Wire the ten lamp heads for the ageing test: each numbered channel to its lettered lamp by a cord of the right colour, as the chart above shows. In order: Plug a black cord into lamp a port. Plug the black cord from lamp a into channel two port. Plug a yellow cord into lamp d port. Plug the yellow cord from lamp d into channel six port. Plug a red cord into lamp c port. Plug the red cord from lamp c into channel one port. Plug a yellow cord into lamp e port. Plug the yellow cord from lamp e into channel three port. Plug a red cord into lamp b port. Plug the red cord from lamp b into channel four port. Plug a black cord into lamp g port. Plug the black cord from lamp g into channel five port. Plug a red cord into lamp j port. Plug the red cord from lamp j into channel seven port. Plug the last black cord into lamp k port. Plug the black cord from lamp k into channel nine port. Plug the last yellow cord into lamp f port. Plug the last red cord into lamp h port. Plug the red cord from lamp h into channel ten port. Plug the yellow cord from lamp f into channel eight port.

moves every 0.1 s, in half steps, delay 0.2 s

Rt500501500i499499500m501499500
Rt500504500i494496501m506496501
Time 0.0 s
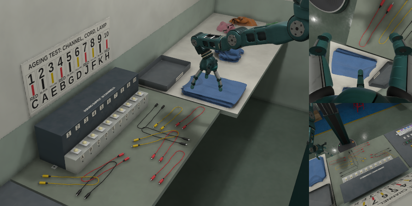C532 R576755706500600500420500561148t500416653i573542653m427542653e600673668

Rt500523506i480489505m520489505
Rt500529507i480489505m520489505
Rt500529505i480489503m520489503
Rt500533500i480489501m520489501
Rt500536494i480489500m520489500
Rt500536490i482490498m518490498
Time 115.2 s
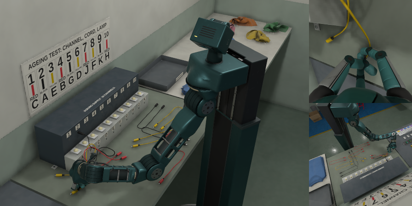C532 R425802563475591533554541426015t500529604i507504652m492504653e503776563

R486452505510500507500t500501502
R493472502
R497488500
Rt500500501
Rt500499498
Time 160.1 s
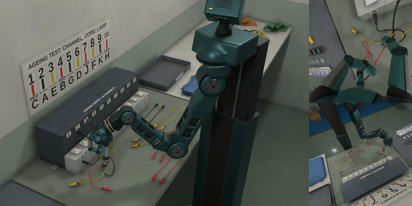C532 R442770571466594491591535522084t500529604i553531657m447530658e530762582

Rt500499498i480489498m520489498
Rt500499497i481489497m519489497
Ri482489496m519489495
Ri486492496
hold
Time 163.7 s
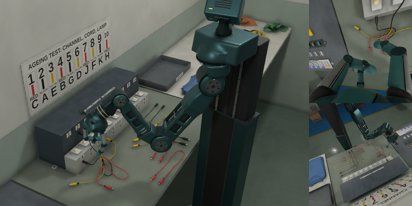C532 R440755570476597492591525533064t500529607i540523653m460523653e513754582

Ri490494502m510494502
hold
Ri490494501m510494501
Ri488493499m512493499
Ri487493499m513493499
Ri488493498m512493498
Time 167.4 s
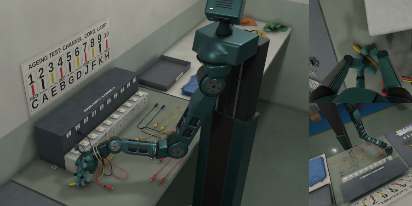C532 R423803567454587486584549525016t500529607i508505650m492505650e530762582

Rm505498498
Rt500500498
hold
hold
hold
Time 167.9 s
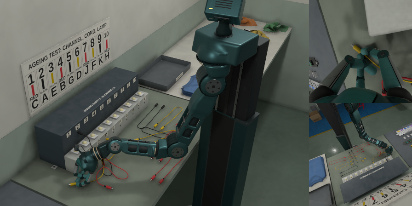C532 R423803567454587486584548525017t500529605i508505650m491505650e530762582

hold
R500500500
R500498500
R500496500
R500492500
R500478500t500500502i495497497m505497497
R502462501t500500499m507496496
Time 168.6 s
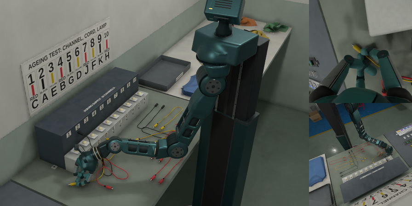C532 R423802568454587486584548525015t500529605i507504649m492504650e530762582

R505440506500498500500m508496496
R513428512500496500500i494497497m508495496
R518422516500496500500
R521424518500496500500t500500501
R522424521500496500500
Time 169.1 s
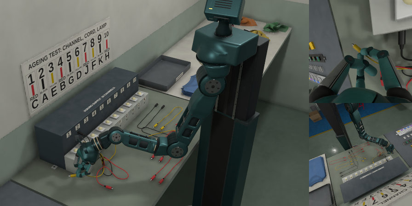C532 R424789569454587485583549526014t500529604i508504649m493504650e530762583

R524426525
R526432532
R530438540501502498500
R534446548501504498500
R537452553500506500500
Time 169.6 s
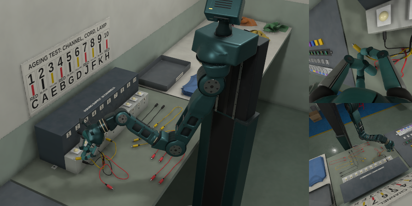C532 R431771576454587484583549528014t500529605i508504650m494504650e529762585

R538456556498508499500
R538458556500510497500
R538462559501512498500
R537470563500514500500
R537480568500518500500
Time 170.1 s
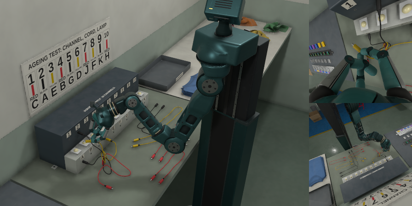C532 R441758591453587488585549521014t500530605i508504650m494504650e529762591

R537488571501520498500
R537494571501524498500
R536498572500526500500
R536500572500526500500
R534500571501524498500
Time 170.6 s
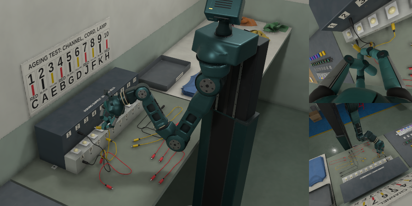C532 R450755608452587496587548507014t500529605i508504650m494504650e532763594

R528500559501520498500
R521500546500516500500
R512500527500510500500
R506500512
R502500501501502498500
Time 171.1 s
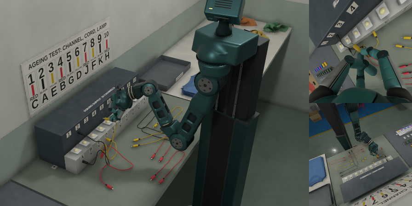C532 R457755623452587504587549491014t500530605i508504650m494504650e537763597

R500500500
hold
hold
hold
R506504519500504500500
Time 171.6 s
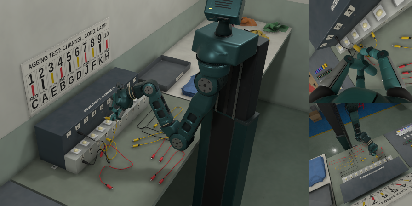C532 R458755624452588505587548490014t500529605i508504650m494504650e537763597

R513508540500510500500
R520512560500516500500
R521512568502520501500
R522514574502522501500
R522514574500520500500
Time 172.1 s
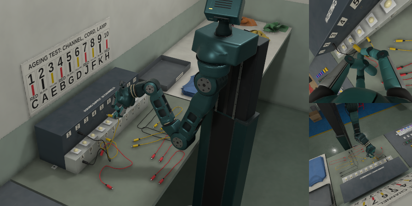C532 R460757633453588509586548483014t500530605i508504650m494504650e538764598

R522514574501520498500
R518514576501520498500
R506516575500522500500
R494518571502520501500
R483518560503518500500
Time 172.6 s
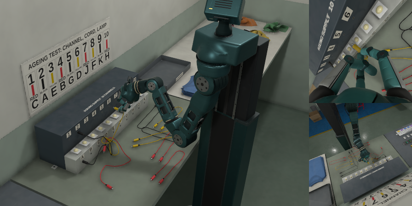C532 R465761654455588518581548466014t500529605i508504650m494504650e540763603

R479514544503514500500
R485508526
R494504511
hold
R500498500
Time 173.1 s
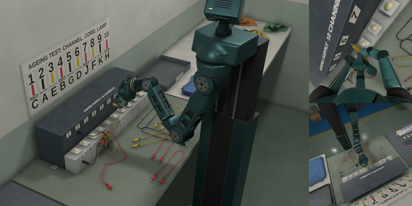C532 R462764664458588523577548459014t500530605i508504650m494504650e537762606

hold
hold
R490502503493498490500
R484504505489494482500
R482512507490494480500
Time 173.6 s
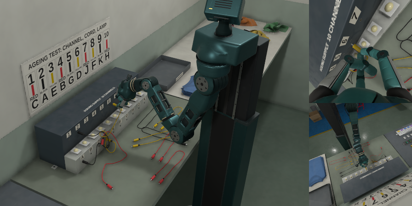C532 R462764664458588523578548459014t500529605i508504650m494504650e537761606

R488522506492496487500
R489518504496498492500
R489506504
R488500506
R491498506
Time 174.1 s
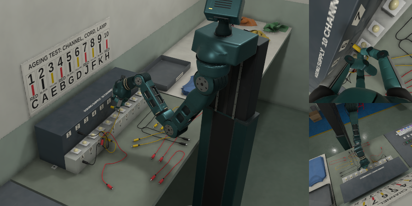C532 R458768666469594515584535459014t500530605i508504650m494504650e530758612

R494500505
hold
hold
hold
R497498500506500515500
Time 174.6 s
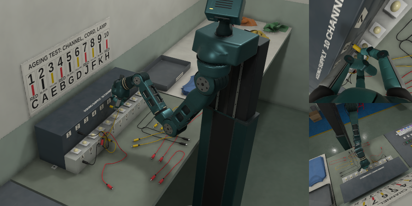C532 R457768667469594515584534459014t500529605i508505650m494504650e529757613

R501500498512500527500
R504500498518498539500
R507500498522498547500
R507500498524500548500
R504502498520500543500
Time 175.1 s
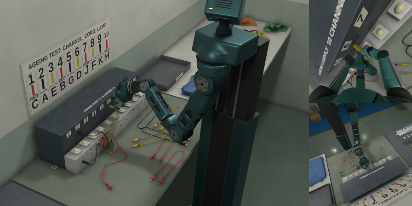C532 R457768666451584523576554464015t500530605i508505650m493504650e536761607

R499502502513502530500
R492500507507502518500
R484500511
R479502512t500500502
Rt500500499
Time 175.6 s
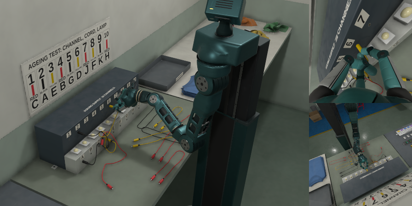C532 R458767666431565533558576471015t500529605i509505650m493504650e548766596

hold
R496500502
R504500498
R505500496t500500501
hold
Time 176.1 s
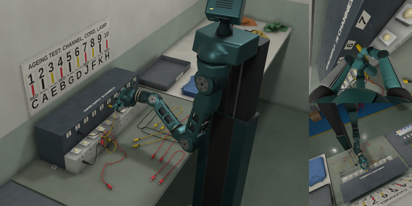C532 R457767667431565533558576471016t500529604i509505650m493504650e547766597

hold
hold
Rt500500501i508504499m493504499
Rm492505499
Rt500500499i508505499
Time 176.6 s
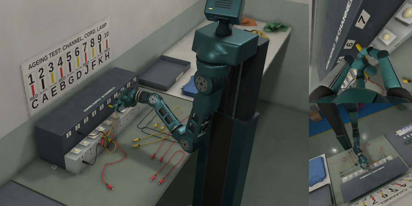C532 R457767667431564533558576472015t500529605i508505650m493504650e548766596

Rt500499498i507504501m492504501
Ri502501503m497502503
Ri500500503
Rt500500501i498499502m501499502
Ri498499501
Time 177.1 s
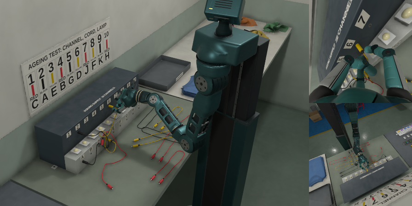C532 R457767667431565533558576472029t500529604i518510651m483510651e548766596

Rt500501502
Rt500501502
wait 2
R504480498503500500500
R510458497508498496500
R520448503526500485500
R531454508546502472500
